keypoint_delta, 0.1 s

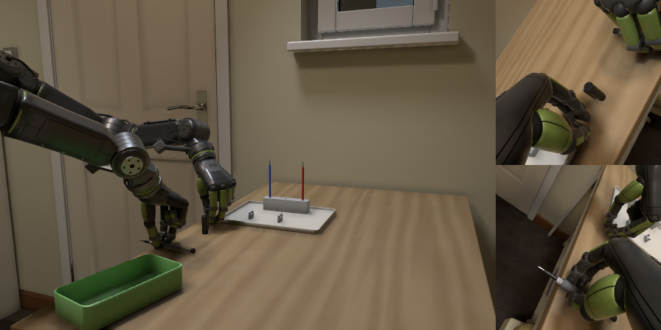R -183 303 857, -1 100 1, 43 0 90, 6, tips 16 35 124, 24 57 124, 7 56 125, -10 43 56, -22 42 51. L -88 294 988, 1 100 0, -58 1 82, 2, tips 15 -37 124, 24 -55 126, 6 -54 125, -10 -41 59, -21 -41 53. Base. Camera 317, 0 17 99, 100 2 0

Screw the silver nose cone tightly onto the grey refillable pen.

R499511499501500506496500495t502530487i497487495m498486493r500500500l500500500 L499476501502499496497499503t500494498i500504500m500502499r500500500l500500500 B500500500
